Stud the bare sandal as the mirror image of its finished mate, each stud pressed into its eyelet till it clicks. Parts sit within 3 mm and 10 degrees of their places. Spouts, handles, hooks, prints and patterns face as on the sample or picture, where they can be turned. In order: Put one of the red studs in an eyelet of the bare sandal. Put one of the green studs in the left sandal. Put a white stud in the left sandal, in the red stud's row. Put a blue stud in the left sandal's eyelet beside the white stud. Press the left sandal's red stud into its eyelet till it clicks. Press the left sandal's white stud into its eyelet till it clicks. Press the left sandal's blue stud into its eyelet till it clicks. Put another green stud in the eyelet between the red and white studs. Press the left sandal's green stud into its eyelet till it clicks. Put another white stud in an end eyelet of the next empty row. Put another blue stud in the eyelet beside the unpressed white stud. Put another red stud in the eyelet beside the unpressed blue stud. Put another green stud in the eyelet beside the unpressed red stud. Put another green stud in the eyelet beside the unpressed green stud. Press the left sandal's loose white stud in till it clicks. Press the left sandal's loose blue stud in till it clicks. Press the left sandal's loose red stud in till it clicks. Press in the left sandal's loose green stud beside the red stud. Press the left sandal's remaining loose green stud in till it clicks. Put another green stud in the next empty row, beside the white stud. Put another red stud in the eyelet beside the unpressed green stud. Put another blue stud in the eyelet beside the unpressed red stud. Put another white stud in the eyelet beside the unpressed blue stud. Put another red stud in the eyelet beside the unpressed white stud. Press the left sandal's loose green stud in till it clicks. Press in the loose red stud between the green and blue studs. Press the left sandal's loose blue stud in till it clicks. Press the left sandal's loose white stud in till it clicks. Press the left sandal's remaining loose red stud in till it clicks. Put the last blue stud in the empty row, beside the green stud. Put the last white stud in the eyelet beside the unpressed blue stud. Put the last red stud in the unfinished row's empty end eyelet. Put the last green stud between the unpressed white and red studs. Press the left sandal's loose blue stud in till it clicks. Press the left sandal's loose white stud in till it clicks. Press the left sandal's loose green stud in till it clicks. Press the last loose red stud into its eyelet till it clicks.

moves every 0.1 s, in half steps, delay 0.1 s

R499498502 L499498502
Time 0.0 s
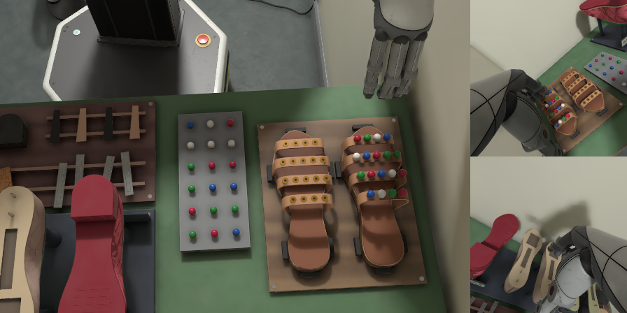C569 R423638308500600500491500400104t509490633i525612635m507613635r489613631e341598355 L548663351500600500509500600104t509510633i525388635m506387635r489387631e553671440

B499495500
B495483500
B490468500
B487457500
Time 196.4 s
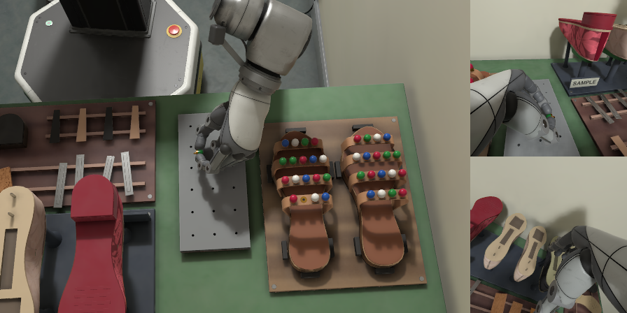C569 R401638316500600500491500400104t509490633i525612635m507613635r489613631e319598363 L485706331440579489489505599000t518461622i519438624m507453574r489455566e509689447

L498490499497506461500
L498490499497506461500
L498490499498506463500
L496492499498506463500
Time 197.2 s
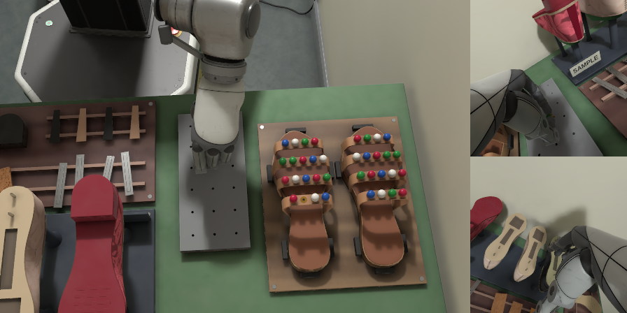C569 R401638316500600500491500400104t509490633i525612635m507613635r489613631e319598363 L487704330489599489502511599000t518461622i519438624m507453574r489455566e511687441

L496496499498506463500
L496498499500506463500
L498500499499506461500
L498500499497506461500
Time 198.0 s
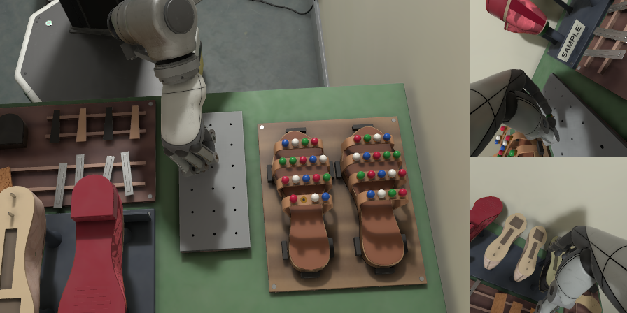C569 R401638316500600500491500400104t509490633i525612635m507613635r489613631e319598363 L488704328543589485517509598000t518461622i519438624m507453574r489455566e511686434

L498504499497506461500
L498504501498506463500
L498502501498504471500
L498502501499504482500
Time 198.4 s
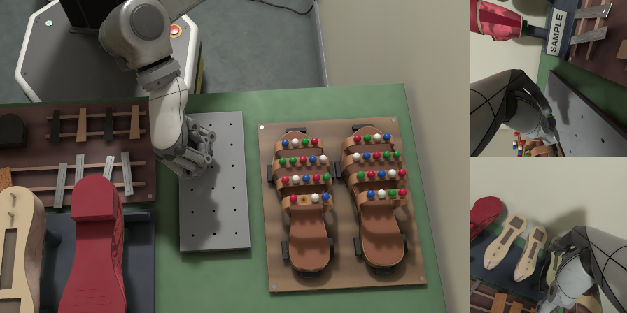C569 R401638316500600500491500400104t509490633i525612635m507613635r489613631e319598363 L489704328566573481523505597000t518461622i519439623m507453574r489455566e510686432

L498500501500502492500
hold
L499498502
L499498502500500500500
L499500502
L501510502
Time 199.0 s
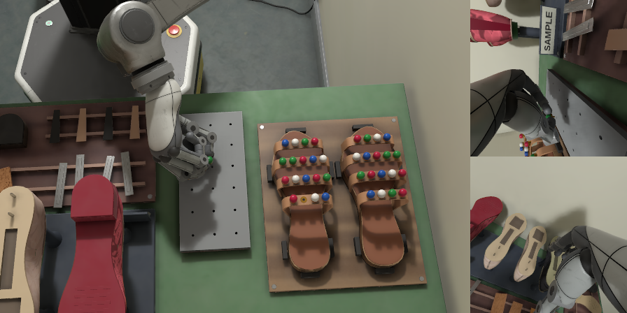C569 R401638316500600500491500400104t509490633i525612635m507613635r489613631e319598363 L489705327572567479525504597000t518461622i519439623m507453574r489455566e510685431

L501520504
L501518504
L499510502
L498502501
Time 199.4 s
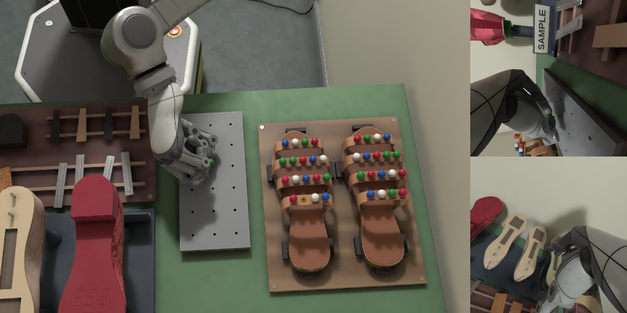C569 R401638316500600500491500400104t509490633i525612635m507613635r489613631e319598363 L490708328572567480525503597000t518461622i519439623m507453574r489455566e510686432

L498500501
hold
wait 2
L501498502
hold
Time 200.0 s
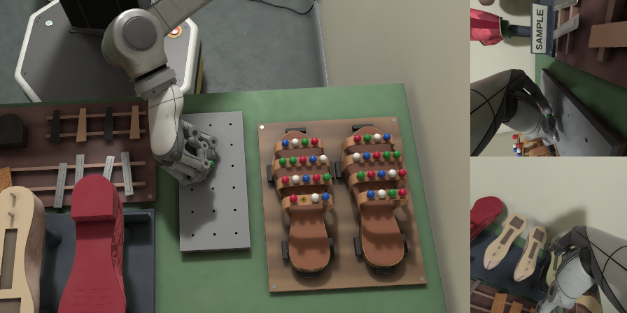C569 R401638316500600500491500400104t509490633i525612635m507613635r489613631e319598363 L490709327572567479525504597000t518461622i519439623m507453574r489455566e510686432

L501500502t500496499i500502500
hold
L499502502
L498502501
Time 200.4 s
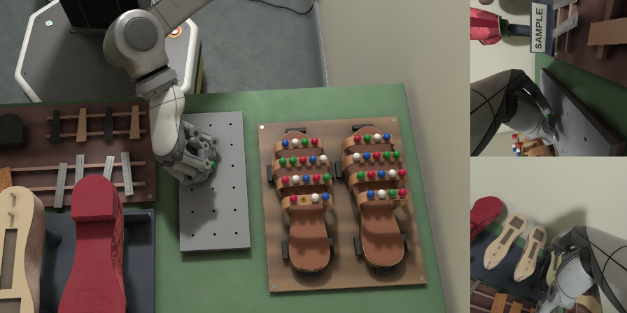C569 R401638316500600500491500400104t509490633i525612635m507613635r489613631e319598363 L490709327572567479525504597000t518460622i519438624m507453574r489455566e510686432

L498502501
L499502502
hold
hold
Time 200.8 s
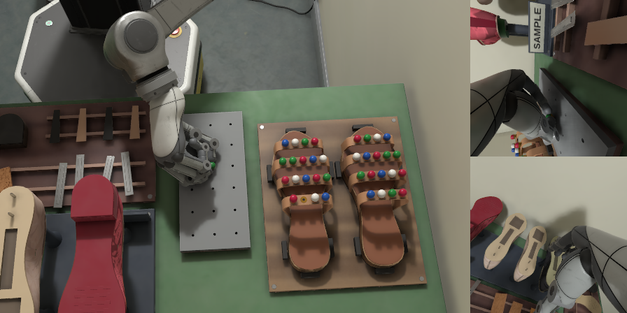C569 R401638316500600500491500400104t509490633i525612635m507613635r489613631e319598363 L490710327572567479525504597000t518460622i519438624m507453574r489455566e510686433

hold
Lt500499499i500502499
Lt500501500i500501500
Li500499500
hold
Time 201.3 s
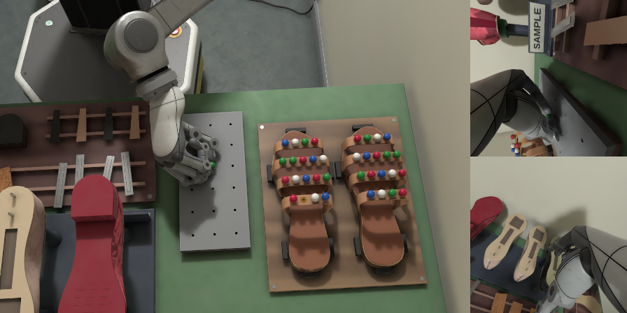C569 R401638316500600500491500400104t509490633i525612635m507613635r489613631e319598363 L490710327572567479525504597000t518461622i519438624m507453574r489455566e510686433

Lt500501500i500498500
Li500498500
Lt499505500i499494500
Lt499506500i499494500m500500502r500501503
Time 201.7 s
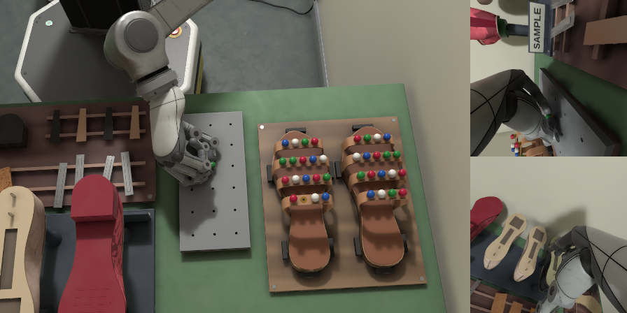C569 R401638317500600500491500400104t509490633i525612635m507613635r489613631e319598363 L490710327572567479525504597001t518462622i519437624m507453574r489455566e510686433

Lt499506500i499494500r500501504
Lt499505500i500499500m499500505r500501504
Li500501500m499500505r500500503
L498494501m500500503
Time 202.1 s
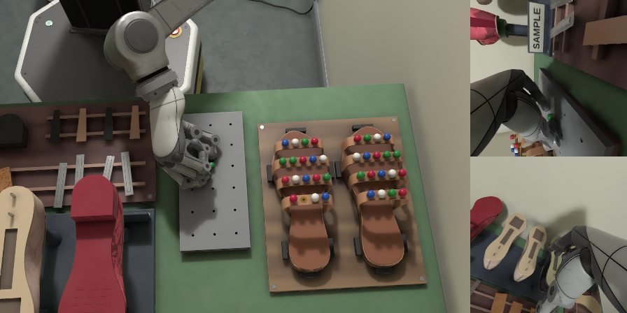C569 R401638316500600500491500400104t509490633i525612635m507613635r489613631e319598363 L490710327572567479525503597010t517467622i518430624m507453576r490456569e510686433

L498486501m500500502
L499474502t500497500i500503499m500500499r500500499
L501474502501500504500m500500497r500500497
L501482502502500514500t500498500i500501500m500500501r500500501
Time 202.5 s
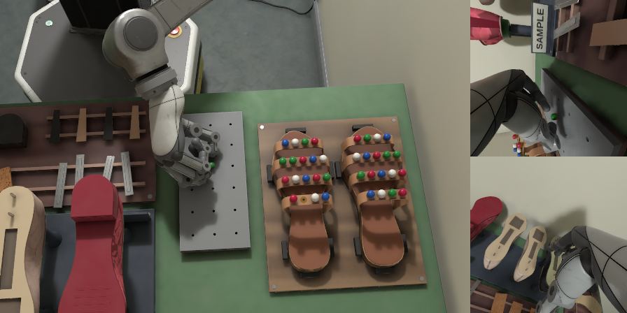C569 R401638316500600500491500400104t509490633i525612635m507613635r489613631e319598363 L490708327571567479525504597010t517469622i518432624m507453579r490456571e510686432

L502488501505500524500t500499500i500502500m500500502r500500501
L502488501506500529500i500499500r500500502
L504490501506500534500
L504490501507500538500i500499500
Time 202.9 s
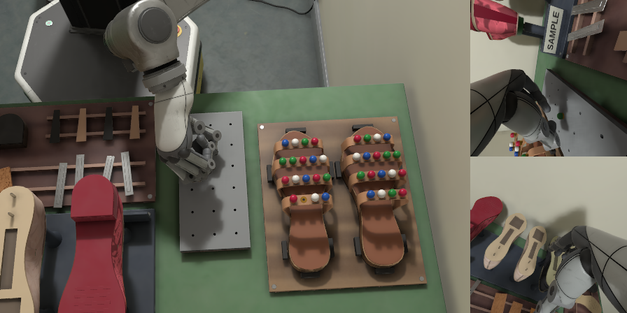C569 R401638316500600500491500400104t509490633i525612635m507613635r489613631e319598363 L490706327560578482524504597007t517467622i518433624m507453580r490456571e512685433

L505490503507500538500e520486505
L504492501506500536500
L504494501506500536500
L504494501507500538500
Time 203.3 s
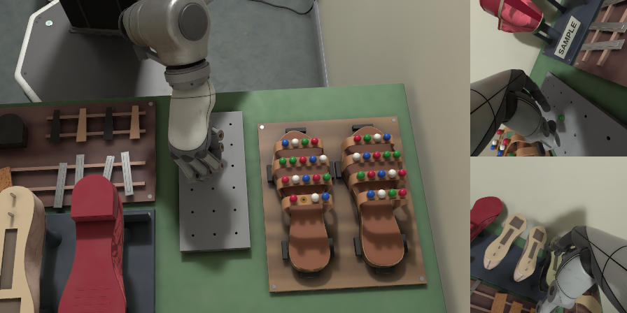C569 R401638316500600500491500400104t509490633i525612635m507613635r489613631e319598363 L491705327537592486523506597008t517466622i518432624m507453580r490456571e515683434

L506496500506500536500
L506498500506500536500
L505498503505500532500
L503496503503500524500
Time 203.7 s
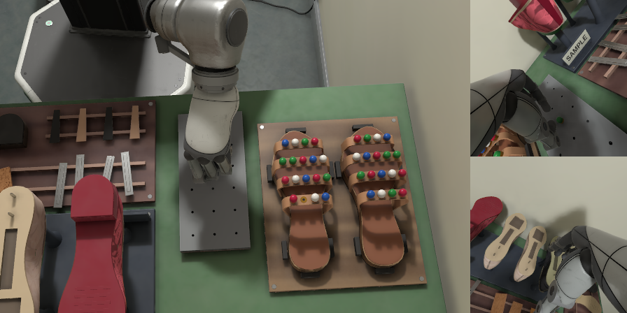C569 R401638316500600500491500400104t509490633i525612635m507613635r489613631e319598363 L491705327510599491521507597008t517466622i518432624m507453580r490456571e519681436

L501496502502500514500
hold
hold
L494512502
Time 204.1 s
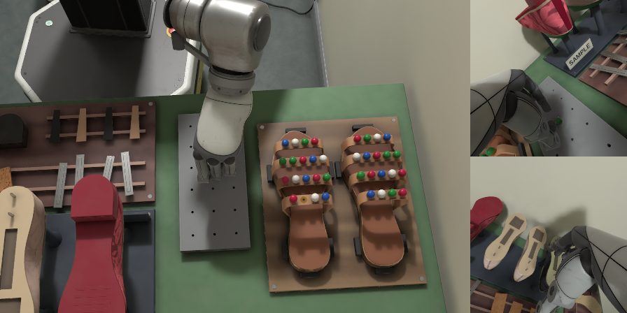C569 R401638316500600500491500400104t509490633i525612635m507613635r489613631e319598363 L491705327498600493520507598008t517466622i518432624m507453580r490456571e520680437

L490524503t500499500i500502500
L490524503t500496500i500505500
L494516502
L499508502t501496500i501505500
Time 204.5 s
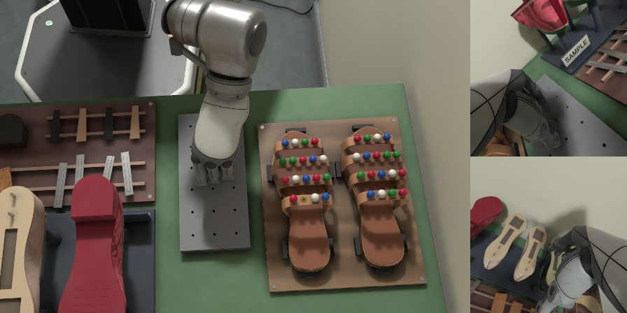C569 R401638316500600500491500400104t509490633i525612635m507613635r489613631e319598363 L490709327499600493520507598006t517465622i518434624m507453580r490456571e518681438

Lt501496500i501505500
Lt501496500i501505500
Lt500496500i500505500
Lt500499500i500502499
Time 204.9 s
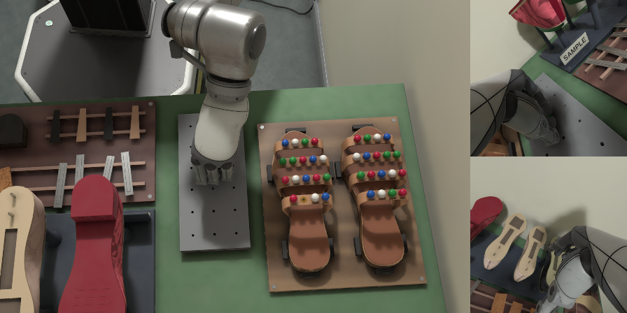C569 R401638316500600500491500400104t509490633i525612635m507613635r489613631e319598363 L490710327499600493520507598000t518461622i519439624m507453580r490456571e518682438

Lt500496498i500505497m500500497r500500498
Lt500496498i501504497r500500497
L499488502t501495498i501505498m500500496r500500497
L500478500m500500497r500500497
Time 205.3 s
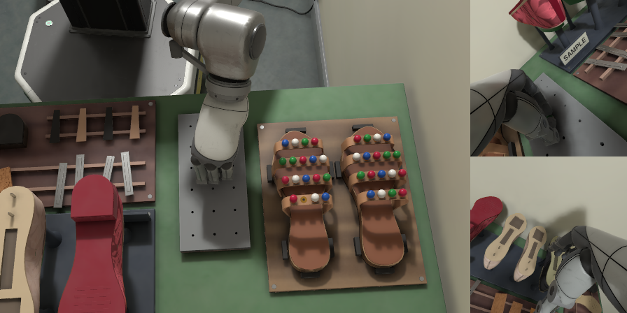C569 R401638316500600500491500400104t509490633i525612635m507613635r489613631e319598363 L490710327499600493520507598000t518461622i519440624m507453578r490456570e518682438

L507470496t500496499i500503499m500500497r500500497
L518466491m500500497
L532458482r500499498
L547452474
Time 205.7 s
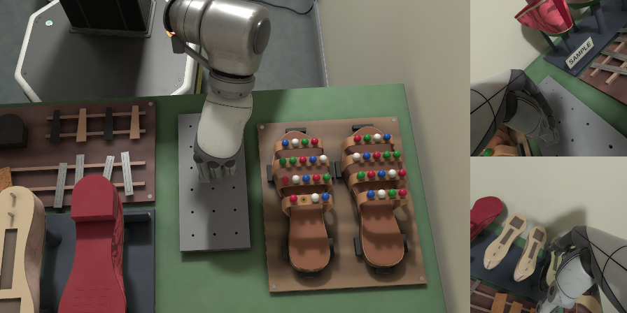C569 R401638316500600500491500400104t509490633i525612635m507613635r489613631e319598363 L492705326499600493520507598000t518461623i519440624m507453574r490456566e520679436

L556448471
L561446468
L565446465
L567448464
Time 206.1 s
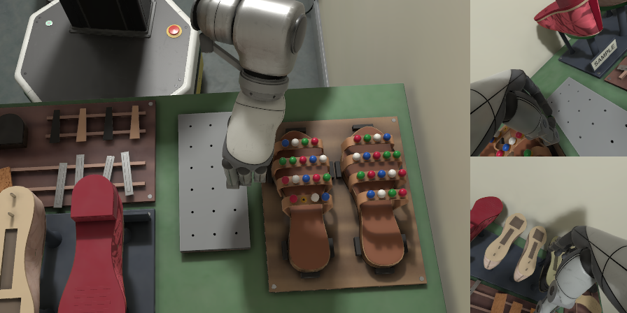C569 R401638316500600500491500400104t509490633i525612635m507613635r489613631e319598363 L504695320499600493521507598000t518461623i519440624m507453573r490455565e527671430

L569458464
L569468464
L556486469
L539502478
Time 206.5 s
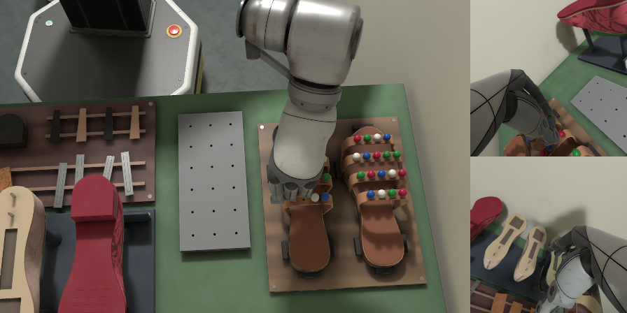C569 R401638316500600500491500400104t509490633i525612635m507613635r489613631e319598363 L519686311498600493521507598000t518461623i519440624m507453573r490455565e532662423

L522506489
L508504498
hold
hold
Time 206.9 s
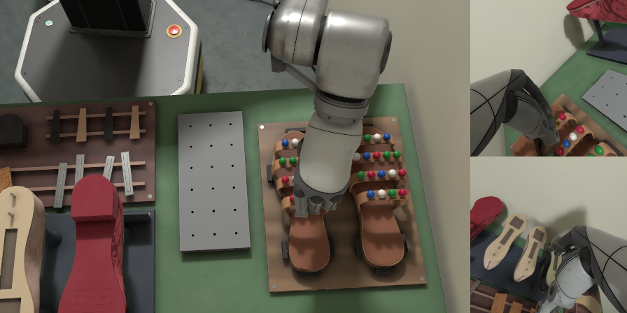C569 R401638316500600500491500400104t509490633i525612635m507613635r489613631e319598363 L525687308498600493521507598000t518461623i519440624m507453573r490455565e533660421

hold
L499508502
L499516502
L497514503
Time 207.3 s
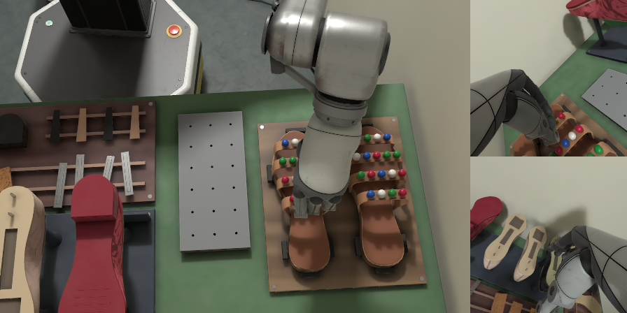C569 R401638316500600500491500400104t509490633i525612635m507613635r489613631e319598363 L525689308499600493520507598000t518461623i519440624m507453573r490455565e533661421

L497510503
L499506502
L499504502
hold
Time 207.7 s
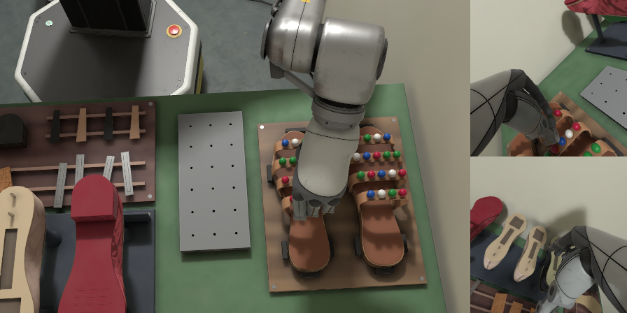C569 R401638316500600500491500400104t509490633i525612635m507613635r489613631e319598363 L525691308499600493520507598000t518461623i519440624m507453573r490455565e532662421

hold
hold
Lt500498499i500501499
L499498502t500501500i500501500
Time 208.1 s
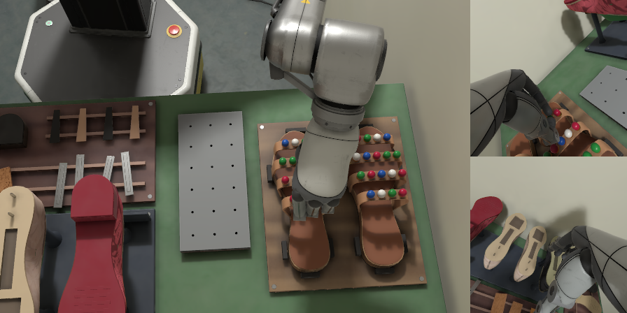C569 R401638316500600500491500400104t509490633i525612635m507613635r489613631e319598363 L525692308499600493520507598000t518461623i519440624m507453573r490455565e532662421

Li500499500
Lt500501500
Lt500502500i500498500
Lt500501500
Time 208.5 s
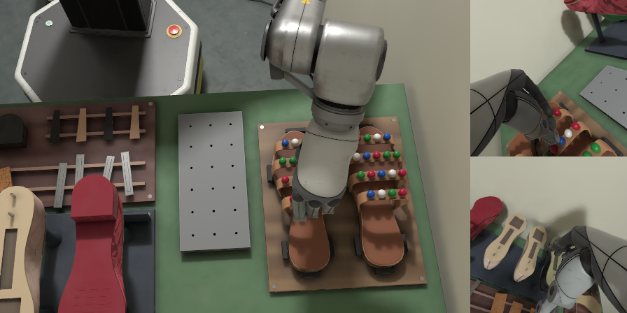C569 R401638316500600500491500400104t509490633i525612635m507613635r489613631e319598363 L525692308499600493520507598000t518462623i519439624m507453573r490455565e532662421

L499494502t500501500i500497500m500500502r500500502
L497486503m500501503r500501504
L501480504t500496500i500505500m500500507r500501506
L509478502t501495500i500505500
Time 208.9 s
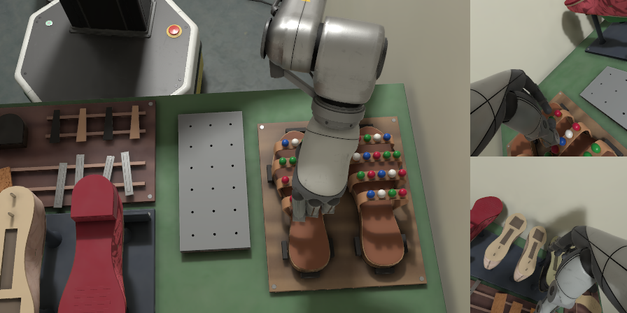C569 R401638316500600500491500400104t509490633i525612635m507613635r489613631e319598363 L525691308499600493520507598002t517463623i519437624m507454575r490456568e532662421

L521484500t501495500i500506500
L535490500t501494500i501505499
L535498500t500498499i500502499
L525504501t500495498i501505497m500500499r500500499
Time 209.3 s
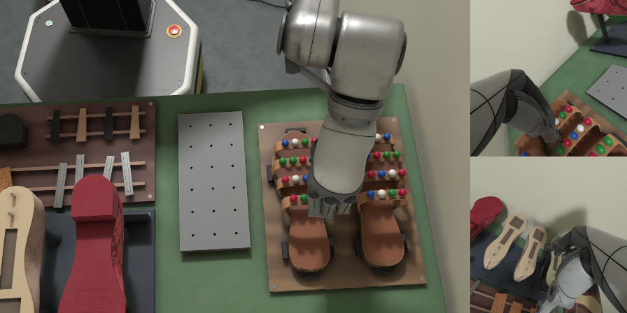C569 R401638316500600500491500400104t509490633i525612635m507613635r489613631e319598363 L530688308499600493520507598000t518457623i519443624m507453580r490456571e534659421

L513508501i501505498m500500496r500500497
L502508501i500504499
L499508502t500497499i500503499m500500496r500500497
L499512502m500500497r500500497
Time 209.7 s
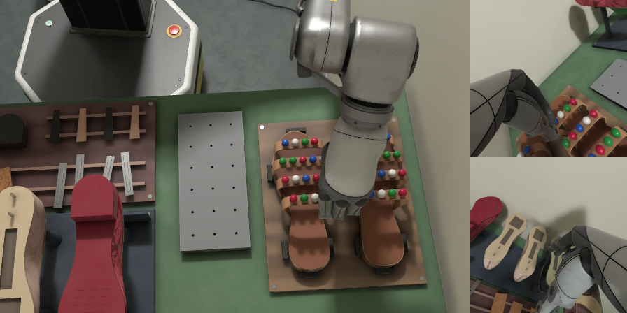C569 R401638316500600500491500400104t509490633i525612635m507613635r489613631e319598363 L533691307498600493521507598000t519456622i520444624m507453576r490456568e534659421

L499520504r500499497
L499538504t501496500i501504498r500499499
L499546504t500496500i501506498r500499499
Li501506498m500499499
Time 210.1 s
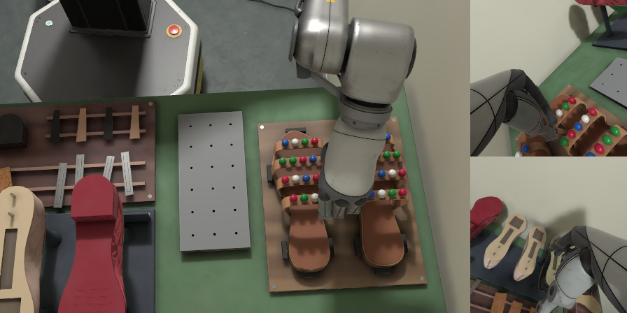C569 R400638317500600500491500400104t509490633i525612635m507613635r489613631e319598363 L533692308499600491520509598000t519455620i520443623m507453574r490455566e533659421

Lt500496501
Lt500496501
L499542504
L499528504t500497501i501505498
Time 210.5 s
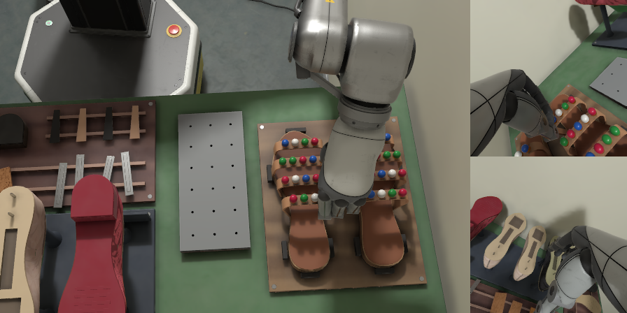C569 R400638317500600500491500400104t509490633i525612635m507613635r489613631e319598363 L533692308499600491520509598000t519456619i520443623m507452573r490455565e533660421

L499502502t499500502i500501500m499500502r500501502
L494486500t499503503i499499501m499501507r500502506e498500494
L485482500t500500503i500499501
L480486504t500497501m500500505
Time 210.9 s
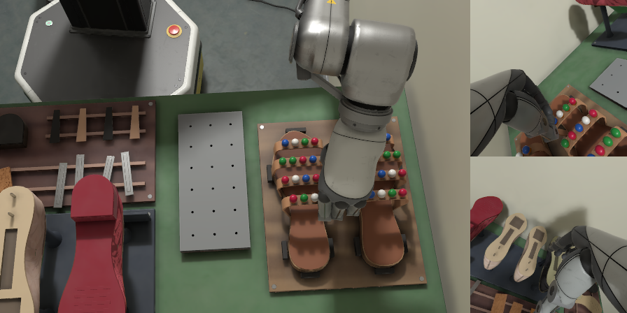C569 R401639316500600501491500400104t509490633i525612635m507613635r489613631e319599363 L533691307498600493520507598000t518457622i519442624m507453577r490457569e534659421

L477494507t500498499i501504498
L482506503t500495498i501508497m500500498r500499498
L492514500t501493496i502511495m500500496r500500497
L498522501t500493497i501509496r500500497
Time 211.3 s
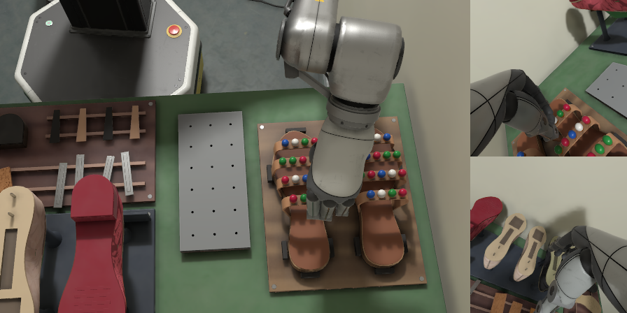C569 R401638317500600500491500400104t509490633i525612635m507613635r489613631e318598363 L529691307499600493520507598000t519456622i520444624m507453579r490456570e533660421

L499538504t500496499i501506497m500500497r500500497
L500544506t501495499i501507496m500500497r500500497
L502542506t500497501i501505498m500500497r500500497
L501542504m500500497r500500497
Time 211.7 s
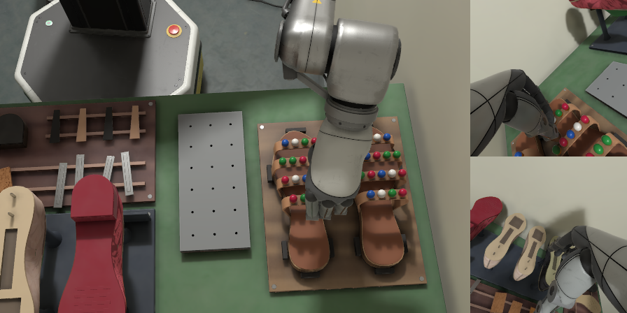C569 R400638317500600500491500400104t509490633i525612635m507613635r489613631e319598363 L529692307499600491520509598000t519454619i520443623m507453574r490456566e532661421

Lm500499497r500499498
Lm500499499
L499526504i500505499r500499501
L499500502t499502503i500501500m500500502r500500503
L494486502t499504504i500498501m500501509r500501508
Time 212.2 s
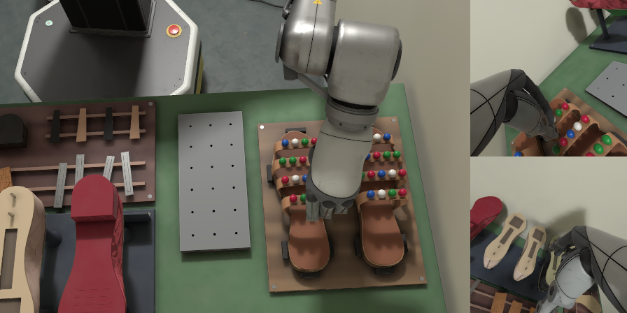C569 R400638317500600500491500400104t509490633i525612635m507613635r489613631e319599363 L529692307499600492520508598000t519454619i520443623m507452572r490456564e532661420

L488482501t500501503
L481486506t500502501i500501500m500500506
L479494506t500497499i500505498m500499500r499500500
L484506503t500494497i501508496m500500497r500500497
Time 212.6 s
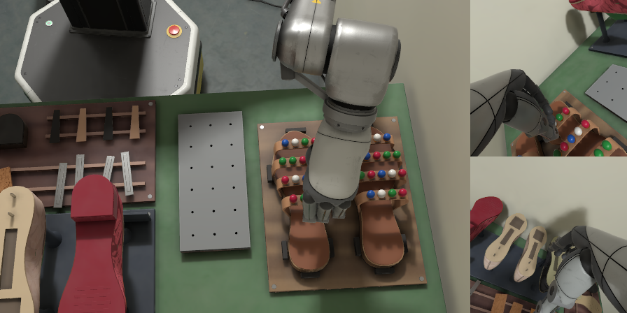C569 R401638316500600500491500400104t509490633i525612635m507613635r489613631e319598363 L527690307499600493520507598000t518456623i520441624m507453580r490457571e533661420

L492514500t501493497i502508496m500500496
L498522501t500493498i501507497r500500497
L499538504t500499500i500502500m500500497r500500497
L499544504t500498500i500504498m500500497r500500497
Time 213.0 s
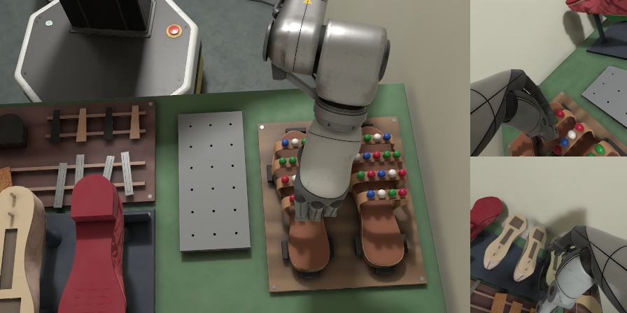C569 R401638317500600500491500400104t509490633i525612635m507613635r489613631e319598363 L525691307499600492520508598000t519455620i520444623m507453576r489457568e532662421

L499542504i501505498m500500497r500500497
Lm500500497r500499498
Lt499498503
Li501507498m500499498r500499498
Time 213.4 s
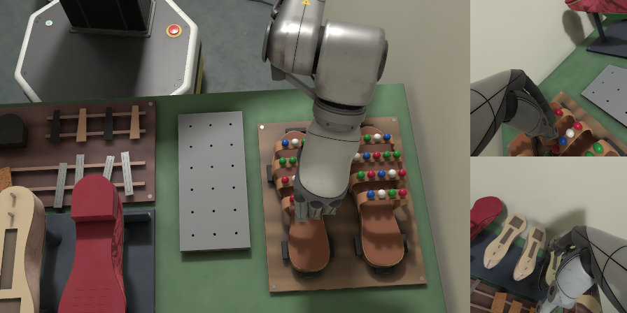C569 R400638317500600500491500400104t509490633i525612635m507613635r489613631e319598363 L525692307499600492520509598000t519454617i520442623m507453573r489456565e531662421

L499542504t499497502i501508497m500499498r500499498
L499548504t499496502m500499498r500499498
L499550504m500500498r500499498
L499550504t499497503m500500498r500499498
